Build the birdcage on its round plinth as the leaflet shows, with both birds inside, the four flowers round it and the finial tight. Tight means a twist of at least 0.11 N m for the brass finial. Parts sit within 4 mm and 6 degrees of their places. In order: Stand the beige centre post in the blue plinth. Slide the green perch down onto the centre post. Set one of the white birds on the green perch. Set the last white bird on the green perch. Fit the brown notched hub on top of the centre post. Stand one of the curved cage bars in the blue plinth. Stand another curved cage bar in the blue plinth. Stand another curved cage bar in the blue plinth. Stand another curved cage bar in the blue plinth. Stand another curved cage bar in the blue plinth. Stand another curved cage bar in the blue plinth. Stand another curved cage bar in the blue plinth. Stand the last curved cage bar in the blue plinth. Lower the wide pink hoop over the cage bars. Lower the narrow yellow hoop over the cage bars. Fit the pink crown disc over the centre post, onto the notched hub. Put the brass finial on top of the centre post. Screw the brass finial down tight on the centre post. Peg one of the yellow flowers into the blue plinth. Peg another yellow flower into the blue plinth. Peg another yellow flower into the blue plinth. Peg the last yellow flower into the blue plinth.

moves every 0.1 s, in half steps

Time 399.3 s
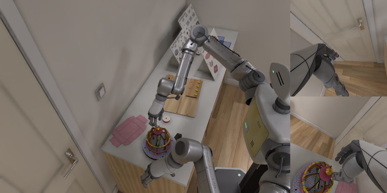C546 R499754442499600500440500420032t515526634i525575635m507574636r489544571e564665523 L498722345500600500597500523104t509510633i525388635m506387635r489387631e554693269

R502440498t500501500i500501500m500499500e510448481
R502450498t500501500i500499500m500499500
R502462500t500506499i500496499m500497499
R502474502t500499500i500501500m500499500
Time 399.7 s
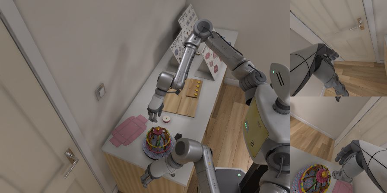C546 R499745442500600500440500420028t515529634i525574635m507573635r489544571e568656521 L498722345500600500597500523104t509510633i525388635m506387635r489387631e554693269

R504486502t500500501i500499500
R504494500t500505499i500498500m500497499r500500499
Rt500499500i500501500m500501500r500500501
Rt500499500i500501500m500501500
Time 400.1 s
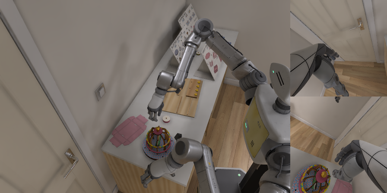C546 R499743442500600500440500420025t515531634i525573635m507572635r489544571e568655521 L498722345500600500597500523104t509510633i525388635m506387635r489387631e554693269

Ri500500501m500502501r500500501
hold
hold
R504500498
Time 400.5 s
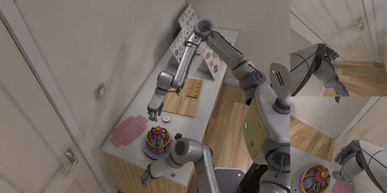C546 R499743442500600500440500420028t515529634i525573636m507573635r489544572e568655521 L498722345500600500597500523104t509510633i525388635m506387635r489387631e554693269

R502502496498498500500
R501504492
R501506488498498500500e486520499
R501508484496496498500e482532503
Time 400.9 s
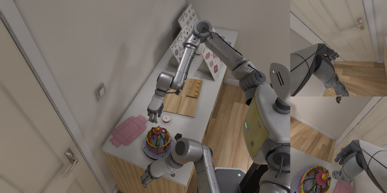C546 R499745439500600499442499419028t515529634i525573636m507573635r489544572e567657521 L498722345500600500597500523104t509510633i525388635m506387635r489387631e554693269

R501512482494496498500e482536505
R500514480494494500500e482540505
R500514478492494501500e483548507
R500514476490496501500e483554507
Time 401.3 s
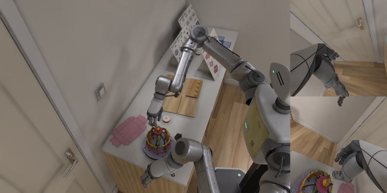C546 R498747435501600495445496417027t515529634i525572636m507573635r489544572e563666523 L498722345500600500597500523104t509510633i525388635m506387635r489387631e554693269

R500516476490496501500e483558507
R498516476490496501500e485568511
R494516480488498501500e487576511
R495516484486498501500e493582515
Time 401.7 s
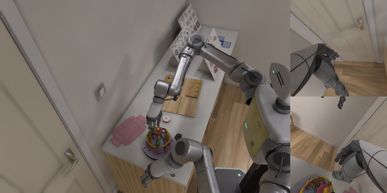C546 R496752429501599486447489416027t515529634i525572636m507573635r489544572e561680525 L498722345500600500597500523104t509510633i525388635m506387635r489387631e554693269

R493514489484500501500e499584516
R492514495482502501500e503588514
R488514503482504501500e509592515
R487516513484508501500e517598515
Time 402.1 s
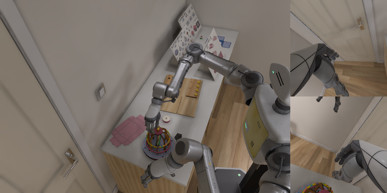C546 R494755428500596474445478419027t515529634i525572636m507573635r489544572e562698529 L498723345500600500597500523104t509510633i525388635m506387635r489387631e554693269

R486516525484510501500e528596518
R483518538482512503500e536594517
R484524549484516503500e545600516
R483526566486520501500e553598514
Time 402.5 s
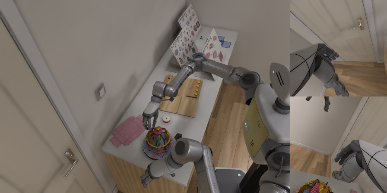C546 R489759437495593463438468429027t515529634i525572636m507573635r489544572e570719533 L498722345500600500597500523104t509510633i525388635m506387635r489387631e554693269

R487530583486522501500e563596513
R492536597488524501500e571590512
R499542612490528499500e581584511
R508546628494530498500e587576509
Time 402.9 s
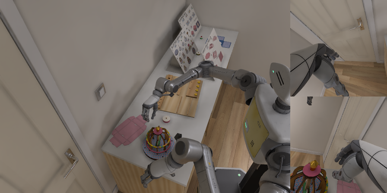C546 R487766456488589456427463443028t515529634i525572636m507573635r489544572e587739537 L498722345500600500597500523104t509510633i525388635m506387635r489387631e554693269

R519552639496532496500e593570506
R532556648498532496500e598562502
R545558657502534496500e602552502
R559558662503534494500e604542499
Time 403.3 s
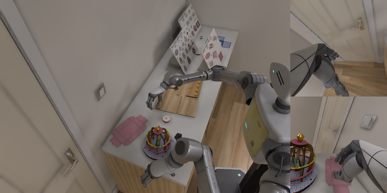C546 R495780494479589459413464467028t515529634i525572636m507573635r489544572e610752538 L498722345500600500597500523104t509510633i525388635m506387635r489387631e554693269

R576558664505534492500e604534495
R590554663507534489500e604522493
R603550660509534489500e604514493
R613542655511532489500e600506492
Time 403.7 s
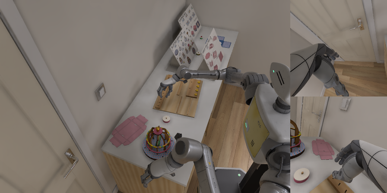C546 R516792531476592469405472489027t515529634i525572636m507573635r489544572e635757537 L498722345500600500597500523104t509510633i525388635m506387635r489387631e554693269

R623534648513530487500e596498490
R628526638513530487500e591492488
R631518628513528487500e585486489
R632510616513524485500e579480489
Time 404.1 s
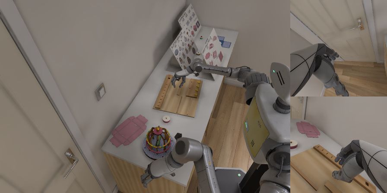C546 R545797562480596483402481509027t515529634i525572636m507573635r489544572e657756534 L498722345500600500597500523104t509510633i525388635m506387635r489387631e554693269

R629500604513522487500e571478488
R622494592513522487500e565476487
R615490579513520487500e557474489
R604486568511516489500e551476490
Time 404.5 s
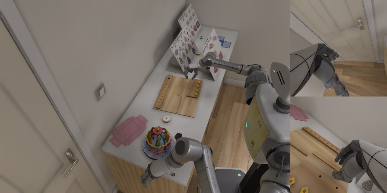C546 R572796583486599494403488523027t515529634i525572636m507573635r489544572e673750531 L498722346500600500597500523104t509510633i525388635m506387635r489387631e554693269

R593484557509514491500e543478490
R580484544507512491500e537478491
R565484535507508491500e528482494
R550486526505506494500
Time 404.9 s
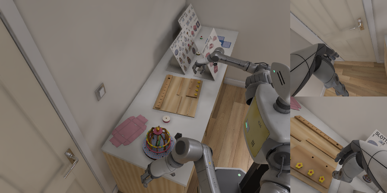C546 R588793593492600501405492530027t515529634i525572636m507573635r489544572e682746529 L498722345500600500597500523104t509510633i525388635m506387635r489387631e554693269

R536488517504506496500
R519492508
R508496501
hold
hold
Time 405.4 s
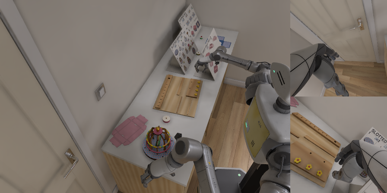C546 R592792595493600502405493532027t515529634i525572636m507573635r489544572e684744528 L498722346500600500597500523104t509510633i525388635m506387635r489387631e554693269

hold
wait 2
R500496494
hold
hold
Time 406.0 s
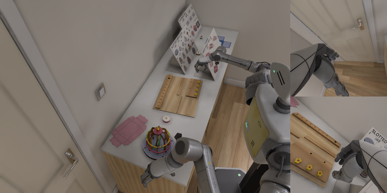C546 R592792594493600502405493532027t515529634i525572636m507573635r489544572e684744528 L498722345500600500597500523104t509510633i525388635m506387635r489387631e554693269

hold
R504512498502500500500
R504530498
R502548498
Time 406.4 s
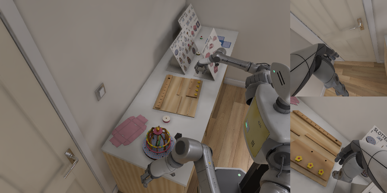C546 R592795594493600502405493532027t515529634i525572636m507573635r489544572e684746527 L498722345500600500597500523104t509510633i525388635m506387635r489387631e554693269

R502558498
R502558498
R502550498
R502538498
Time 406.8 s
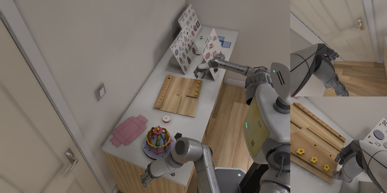C546 R592809594493600502405493532027t515529634i525572636m507573635r489544572e681752525 L498722346500600500597500523104t509510633i525388635m506387635r489387631e554693269

R502524498
R502510498
hold
hold
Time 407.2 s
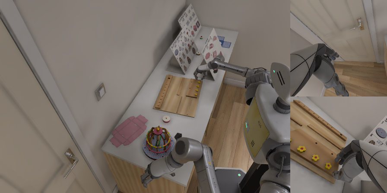C546 R592812594493600502405493532027t515529634i525572636m507573635r489544572e680753525 L498722345500600500597500523104t509510633i525388635m506387635r489387631e554693269

R497500488
R494504480
R494512476
R496516476
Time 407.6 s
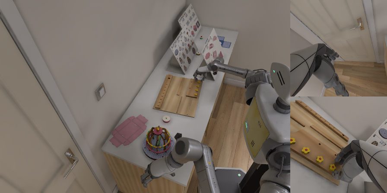C546 R591814590493600502405493532027t515529634i525572636m507573635r489544572e681755523 L498722345500600500597500523104t509510633i525388635m506387635r489387631e554693269

R497516484
R499516492
hold
hold
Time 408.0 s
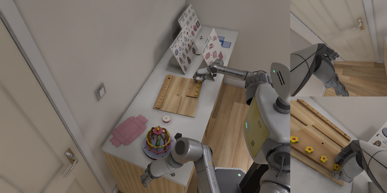C546 R590817589493600502405493532027t515529634i525572636m507573635r489544572e680757522 L498722345500600500597500523104t509510633i525388635m506387635r489387631e554693269

Rt500502500i500497500m500498500
Rt501505500i500494500m500495500
Ri500493499m500495500
R502500500t501504500i500493499m500495500
Rt501504500i500494500m500495500
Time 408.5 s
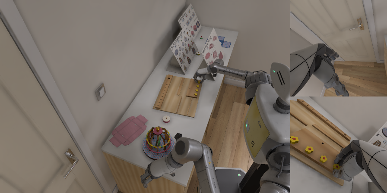C546 R590817589493600502405493532017t516533634i525566635m507567635r489544572e680757522 L498722345500600500597500523104t509510633i525388635m506387635r489387631e554693269

Rt500499500m500495500
R502500498i500495500m500495500
Ri500499499m500495500
Rm500495500
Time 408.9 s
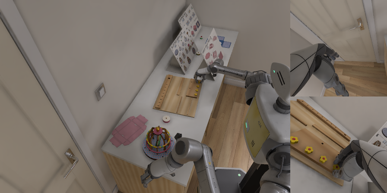C546 R590816589493600503405493532014t515532634i526562636m507562636r489544572e680757522 L498722345500600500597500523104t509510633i525388635m506387635r489387631e554693269

Rm500494500
Rt500503499i500499500m500499499
Rt501512497i499495499m500496497r500500498
Rt502522494i498490497m499491495r500500497
